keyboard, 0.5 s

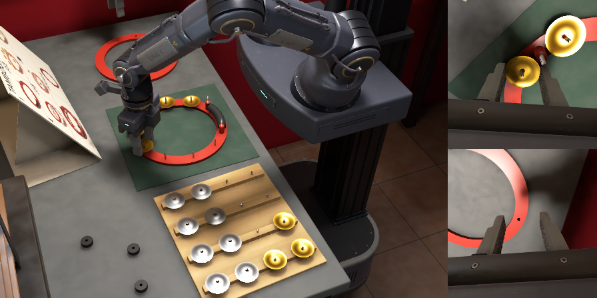R -301 855 1434, 0 100 0, -56 0 83, 44. L -185 937 969, 0 100 0, 41 0 91, 43. Camera 1766, 0 70 71, 100 0 0

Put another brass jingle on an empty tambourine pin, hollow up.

L> a1 r11 z13
